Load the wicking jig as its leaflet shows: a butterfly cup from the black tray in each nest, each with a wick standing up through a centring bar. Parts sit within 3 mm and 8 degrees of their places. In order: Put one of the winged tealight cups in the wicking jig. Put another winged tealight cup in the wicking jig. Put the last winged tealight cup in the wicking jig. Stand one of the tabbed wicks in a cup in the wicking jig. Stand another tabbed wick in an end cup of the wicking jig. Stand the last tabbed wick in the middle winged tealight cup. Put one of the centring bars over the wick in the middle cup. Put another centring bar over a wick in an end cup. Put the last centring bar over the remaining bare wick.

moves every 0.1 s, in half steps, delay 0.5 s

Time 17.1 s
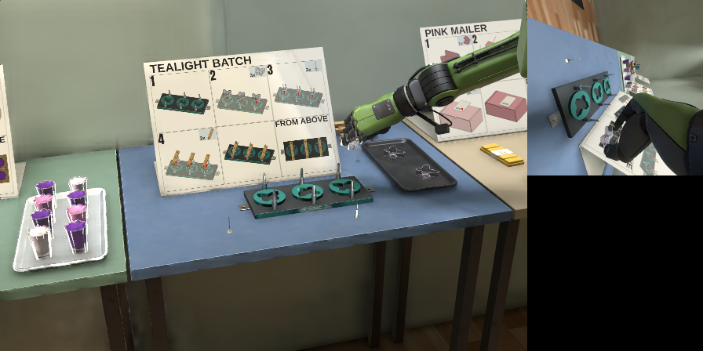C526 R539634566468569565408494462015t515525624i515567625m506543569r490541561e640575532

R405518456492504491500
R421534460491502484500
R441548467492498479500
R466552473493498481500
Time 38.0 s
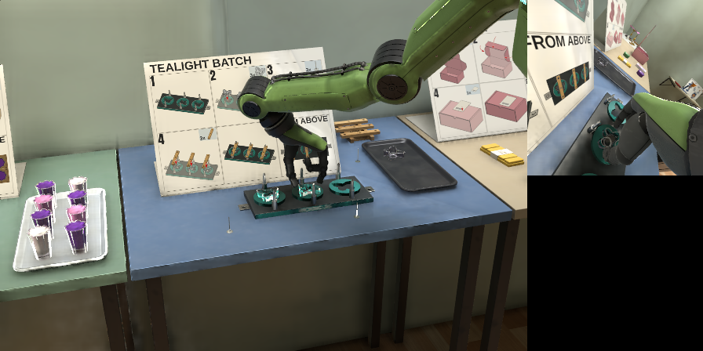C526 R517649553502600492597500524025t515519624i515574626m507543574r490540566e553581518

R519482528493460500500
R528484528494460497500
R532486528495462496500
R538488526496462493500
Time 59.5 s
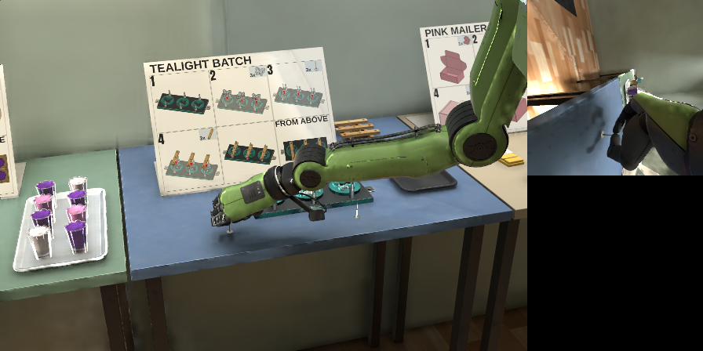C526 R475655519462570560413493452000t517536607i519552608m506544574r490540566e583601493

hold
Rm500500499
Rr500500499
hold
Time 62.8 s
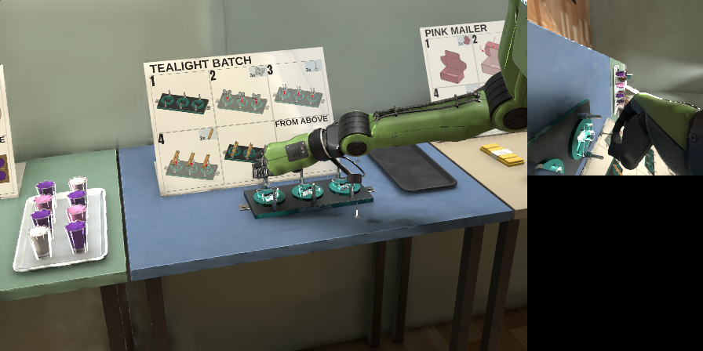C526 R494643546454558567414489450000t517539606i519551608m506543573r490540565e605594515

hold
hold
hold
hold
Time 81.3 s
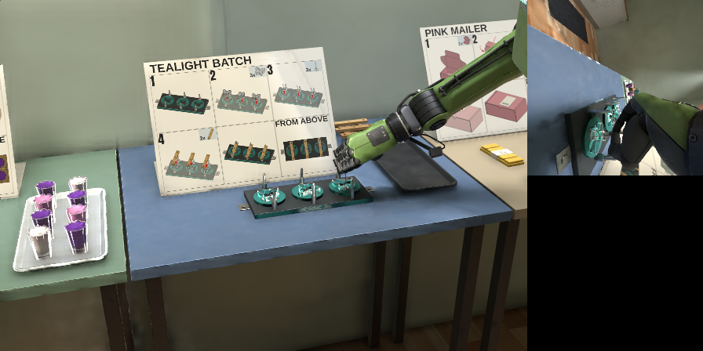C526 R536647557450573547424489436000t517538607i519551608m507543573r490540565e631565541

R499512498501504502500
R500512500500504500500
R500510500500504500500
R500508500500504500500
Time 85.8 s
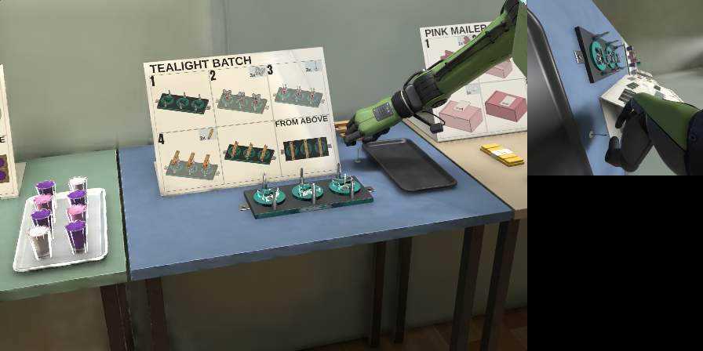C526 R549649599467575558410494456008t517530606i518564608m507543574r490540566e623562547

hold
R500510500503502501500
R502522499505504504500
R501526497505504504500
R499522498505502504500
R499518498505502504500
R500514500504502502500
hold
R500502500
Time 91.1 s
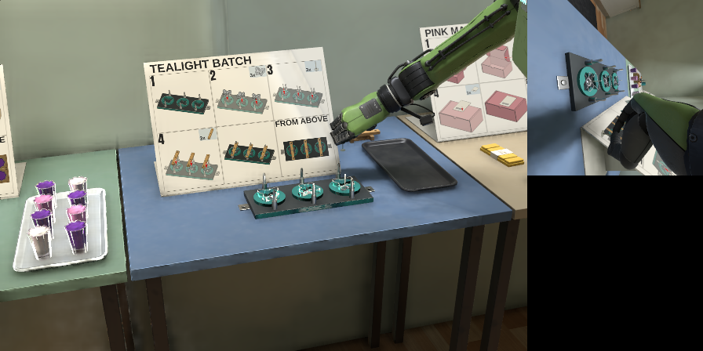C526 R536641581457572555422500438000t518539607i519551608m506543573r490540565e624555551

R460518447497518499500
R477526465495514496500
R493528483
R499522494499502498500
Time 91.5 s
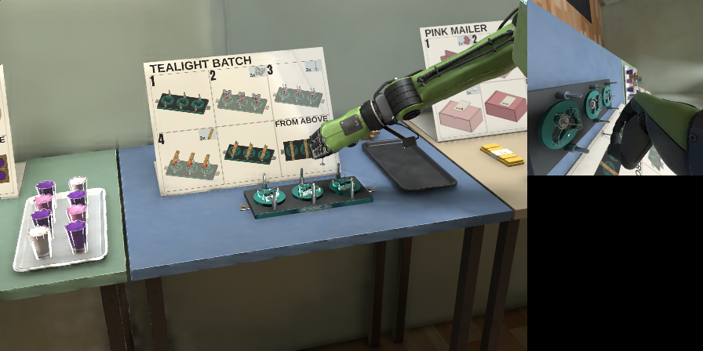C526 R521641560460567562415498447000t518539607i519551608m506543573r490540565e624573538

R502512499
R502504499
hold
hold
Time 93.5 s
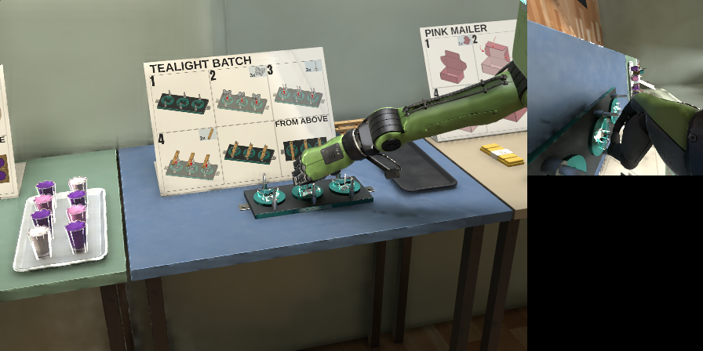C526 R516651552467568565411499455000t518539607i519551608m506543573r490540565e619587523

hold
Rt500501499i500501499
Rt500500499i500502500m500500501r500500501
Rt500492500i499510500
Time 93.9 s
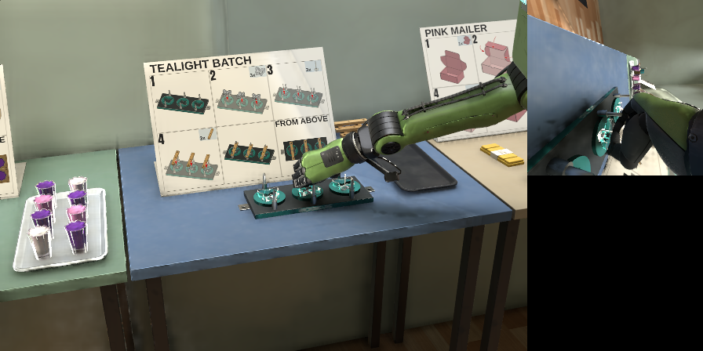C526 R516652552467568565411499455000t518539607i519551608m506543573r490540565e618588522

Rt500491500i499511500m500500501
Rt500493501
Rt500498500
hold
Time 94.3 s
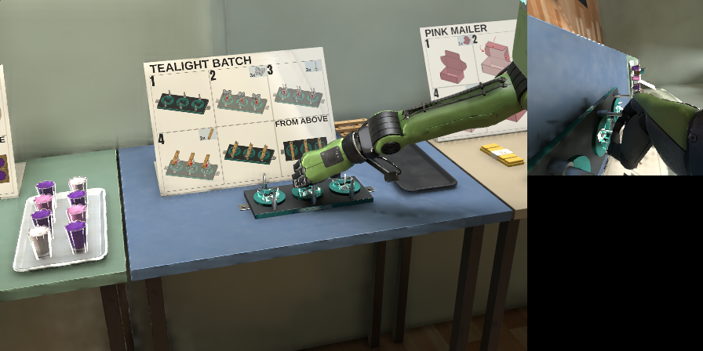C526 R516652552467568565411499455000t518539606i519552608m506543573r490540565e618588522

hold
hold
hold
hold
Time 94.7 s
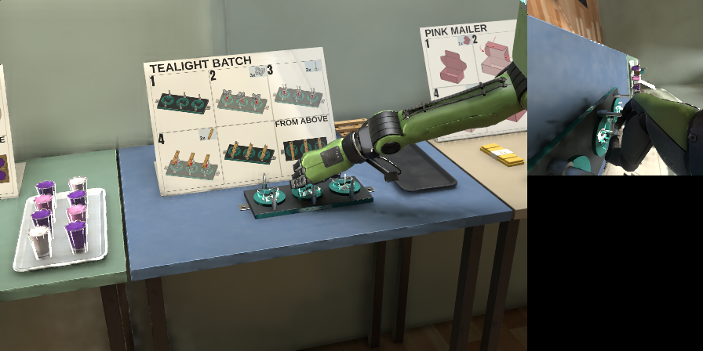C526 R516652552467568565411499455007t518531606i518562608m506543574r490540566e618588522

hold
R499492498
R499484498
R502478499
R502474499
R500468500500500500500
R500466500
R500472500
R500482500
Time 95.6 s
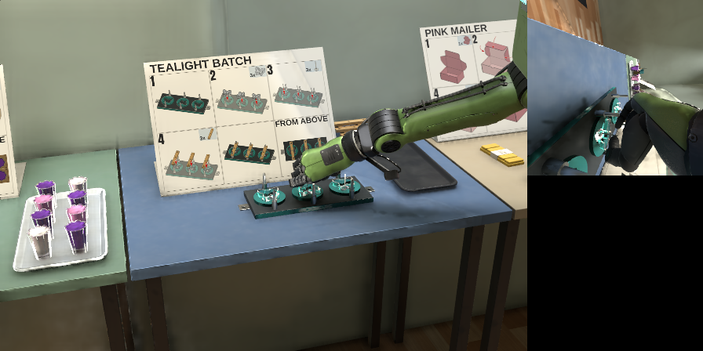C526 R516650552467568565411499455008t518531606i518563608m506543574r490540566e619586524

hold
hold
hold
hold
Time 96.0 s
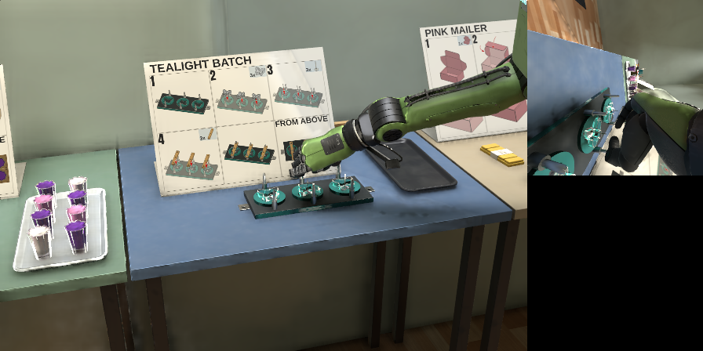C526 R516644552467568565411499455008t518531606i518563608m506543574r490540566e621584527

hold
hold
Rt500499501i499502502
Rt500492509i497510511
Rt501480517i497525517
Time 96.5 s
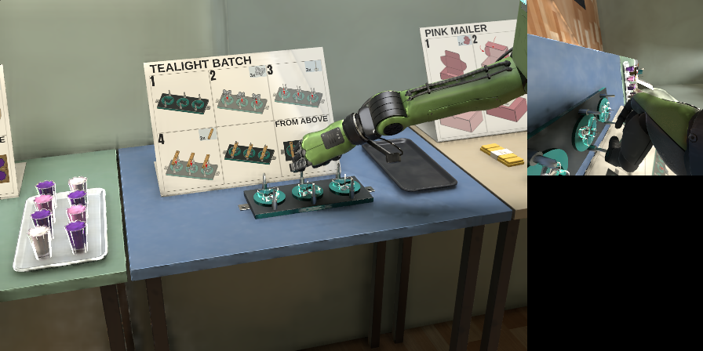C526 R516642552467568565411499455008t518531606i518563608m506543574r490540566e621583528

Rt499467515i498533512
Rt498468507i500526504
Ri501516498
R500498500t498490498
hold
Ri500503499
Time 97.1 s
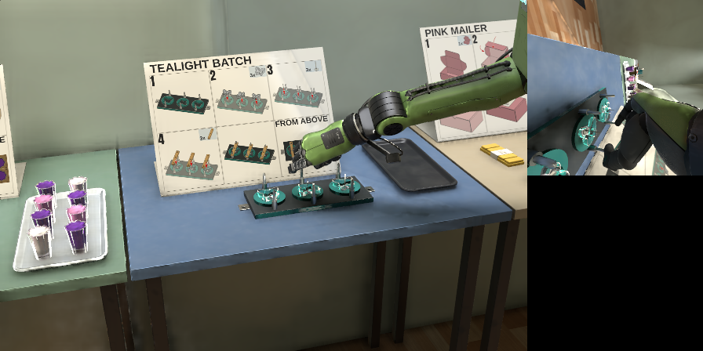C526 R516642552467568565411499455032t518516620i515584624m506543574r490540566e621583528

hold
hold
hold
hold
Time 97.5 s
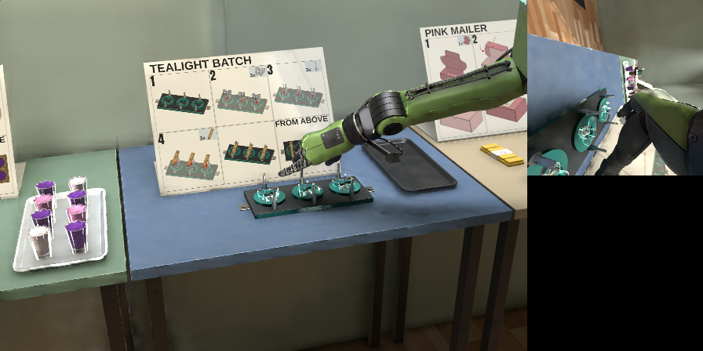C526 R516642552467568565411499455069t515488623i515602625m506543574r490540566e621582529

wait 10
R511496496500502496500t500509501i500496501
R524492490498502492500t500517501i500488501
R542486485499504487500t500516501i500488501
R556480481499506482500t500513500i500491499
R572474477498508476500t500514500i500491499
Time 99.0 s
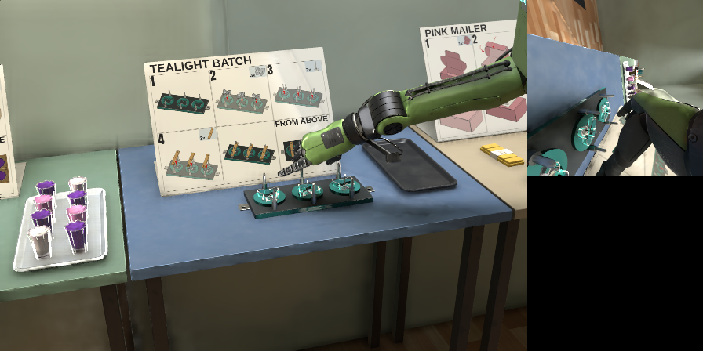C526 R516642552467568565411499455071t515488623i515604624m506543574r490540566e621582529

R585470471498512473500t500513500i500489500
R590468468497516471500t500512500i500487500
R595468468497520471500t500509500i500488500
R595470468497522474500t500508500i500488500
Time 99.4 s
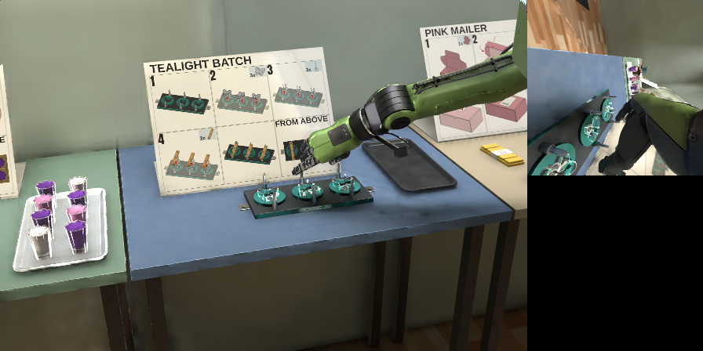C526 R522640550473571565410505457048t515504624i515591626m506543574r490540566e624580531

R593472469498524476500t500499500i500497500
R583474472500524479500t500505499i500493499m500500498r500500498
R575476477499522482500t500501500i499499500m500500501r500500501
R562482480499518487500t500503499i500495499m500500501r499500500
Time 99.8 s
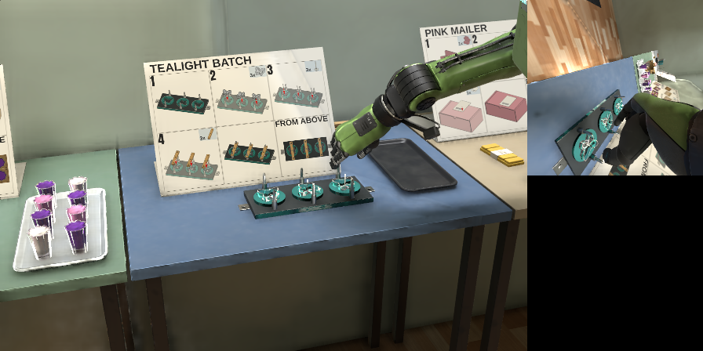C526 R542633543496576565409524466023t515521624i515575625m506543574r490540566e633566539

R548486483498516489500t500501500i500499500r500500501
R535490489500512493500i500497500
R524494493500508496500t500505499i500494499m500500498r500500498
Rt500500501i500499500m500501500r500500501
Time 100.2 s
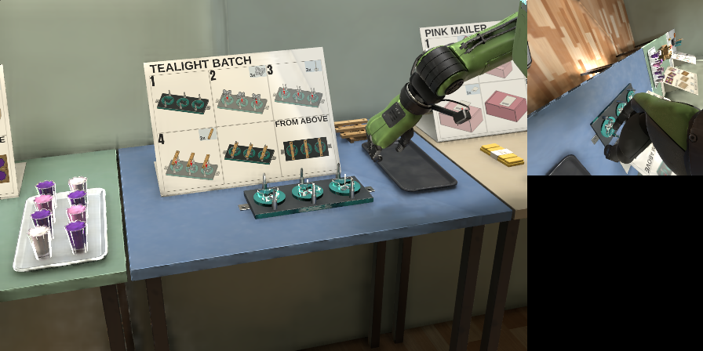C526 R558628538515576563409535479016t515525624i516568625m506543573r490540565e635559543

R503500498t500504499i500496499m500500499r500500499
Rt500498501i500504501m500500501r500500501
Rm500500501
R500498500
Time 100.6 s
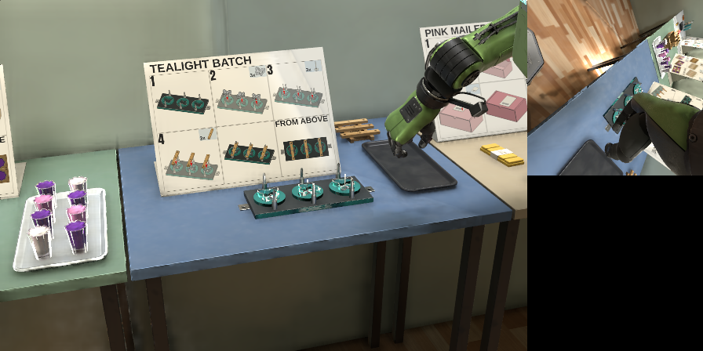C526 R568625535526575560410541488013t515527624i515566625m506543574r490540566e637555544

R500490500i499501500e501494497
R500474500e502478496
R500458500e501462497
R500450500e499450503
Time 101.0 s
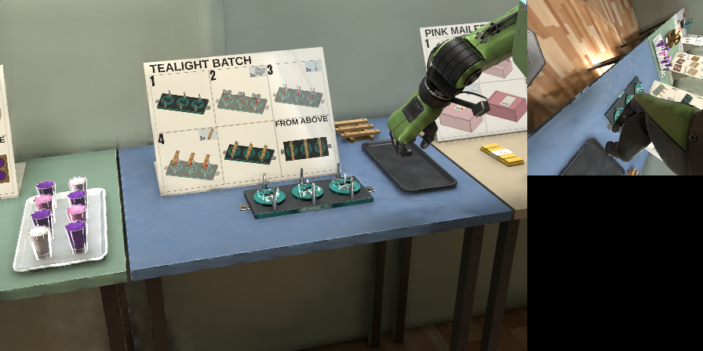C526 R569625535527575560410542488011t515528624i516565625m506543573r490540565e637554545

R500452500e500454500
R500464500e501468495
R500482500e501486495
hold
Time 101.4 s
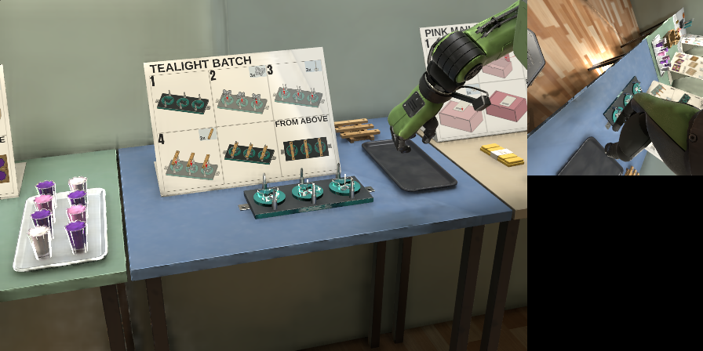C526 R569620535527575560410542488014t515527625i515567625m506544574r490540566e637549545

hold
hold
B500500494
B500500483
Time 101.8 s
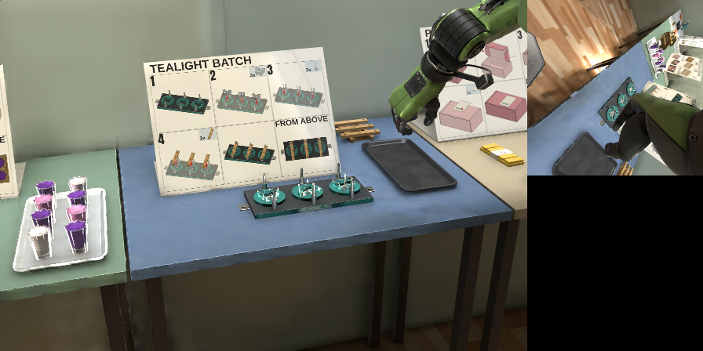C526 R569613535527575560410542488014t515526625i515567625m506544574r490540566e638542544

B500500469
R503500501500500500500 B500500456
B500500444
B500500435
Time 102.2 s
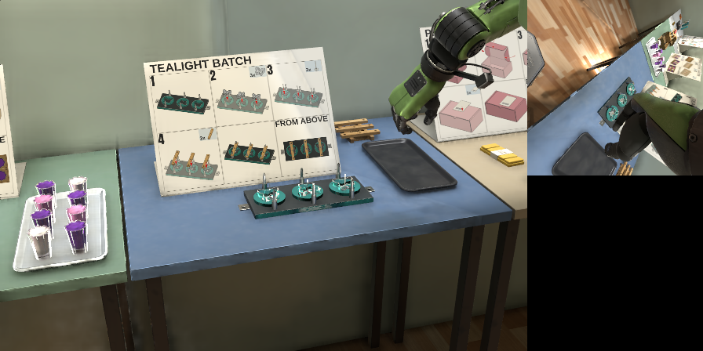C526 R569613535527575560410542488014t515526625i515567625m506544574r490540566e637542544

B500500428
R502498499 B500500423
B500500420
B500500420
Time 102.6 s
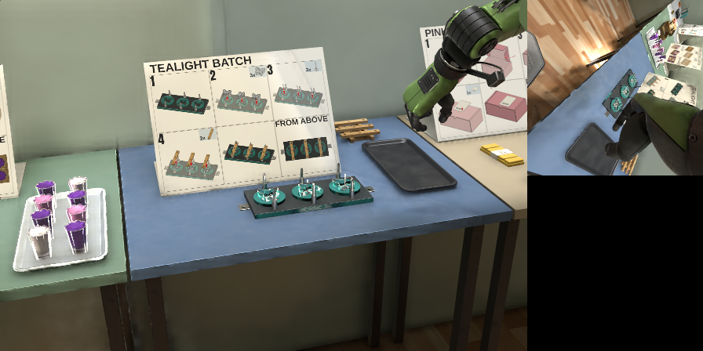C526 R581613539534575556409542499014t515527625i515567625m506544574r490540566e650542540

R500500500 B500500424
B500500429
B500500436
B500500446
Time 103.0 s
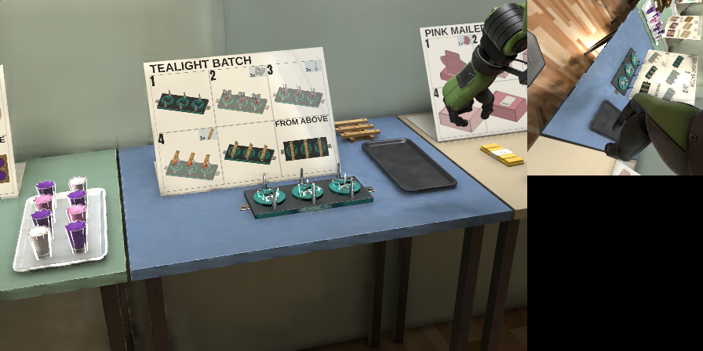C526 R604613542546575547411542519014t515527625i515567625m506544574r490540566e672541529

R497500499 B500500458
B500500470
B500500483
R497500502 B503500494
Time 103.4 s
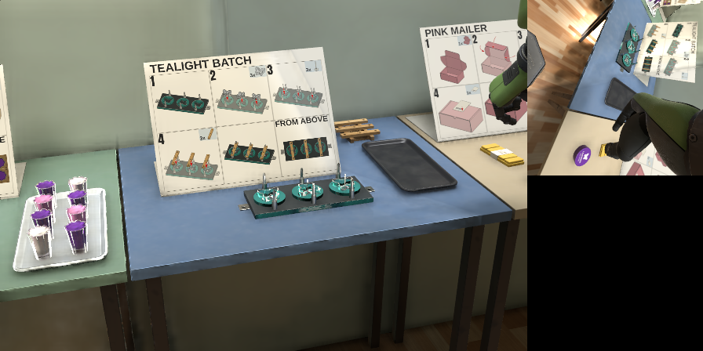C526 R624613541554575538416542535014t515527625i515567625m506544574r490540566e686541517

B513500500
B528500501
B542500501
B553500501
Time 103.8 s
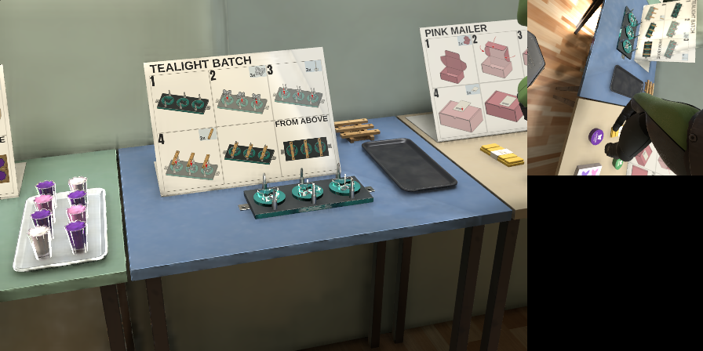C526 R636613538558575531421542545014t515527625i515567625m506544574r490540566e697541505

B560500501
B564500500
B562500500
R501498497 B557500499
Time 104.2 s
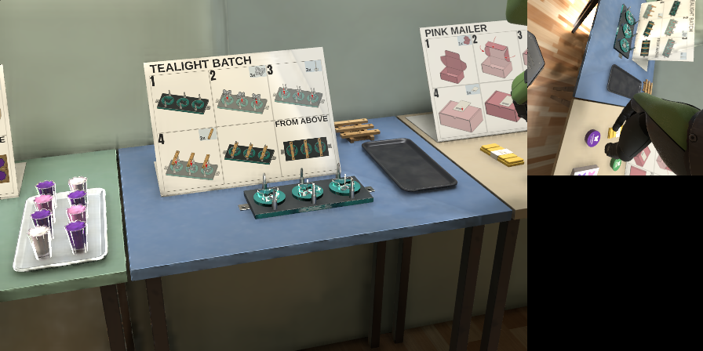C526 R629612544557575532421541545014t515527625i515567625m506544574r490540566e689542512

B548500499
B536500500
B521500500
B508500502
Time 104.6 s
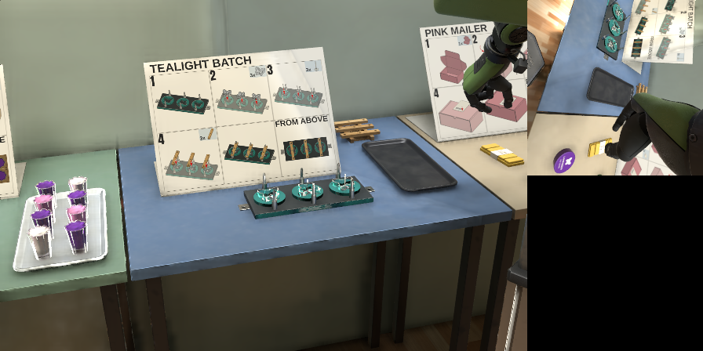C526 R613613561558575532421542545014t515527625i515567625m506544574r490540566e676542525

B501500511
B499500527
R498500501 B499500543
B500500556
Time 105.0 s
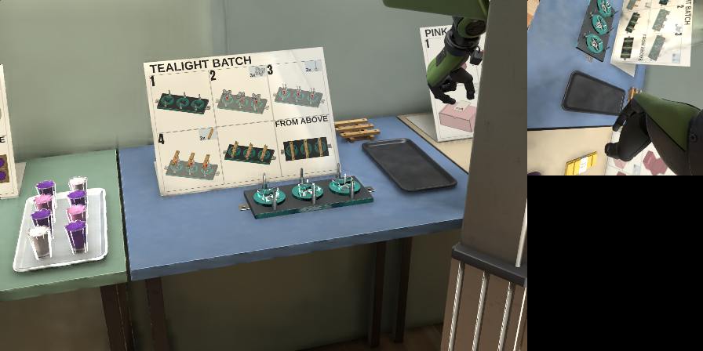C526 R598613574558575531421542545014t515527625i515567625m506544574r490540566e660542540

B500500566
R497500499 B500500573
B500500576
B500500574
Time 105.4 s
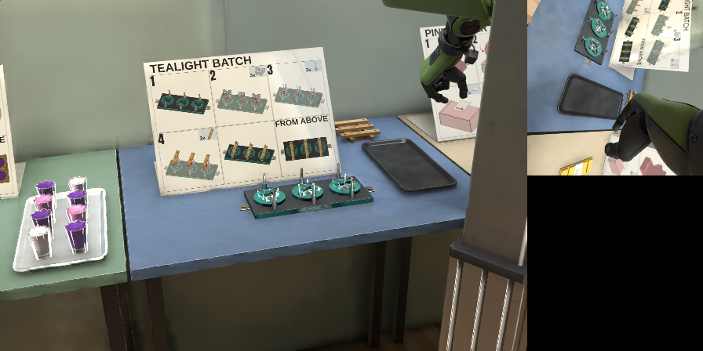C526 R595612575556575534419542541014t515527625i515567625m506544574r490540566e657542543

B500500570
B500500561
B500500550
B500500535
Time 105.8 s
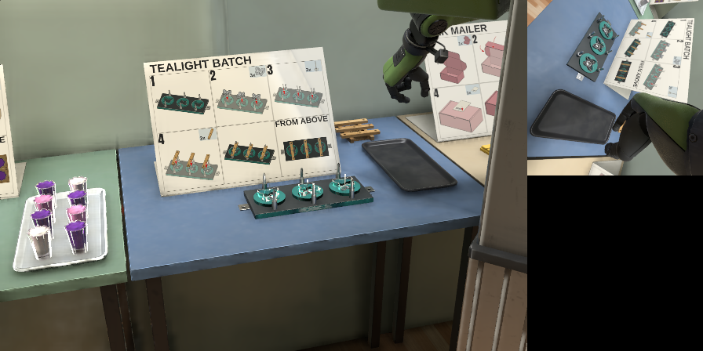C526 R574613578548575544413542525014t515527625i515567625m506544574r490540566e643542557

B500500520
R503498501
hold
hold
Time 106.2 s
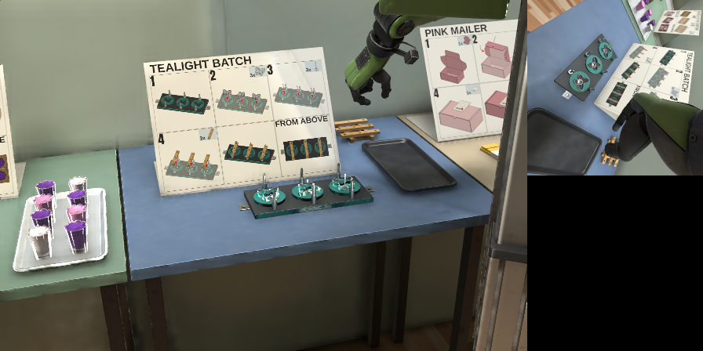C526 R553613576539575553410542507014t515527625i515567625m506544574r490540566e624543570

hold
hold
hold
hold
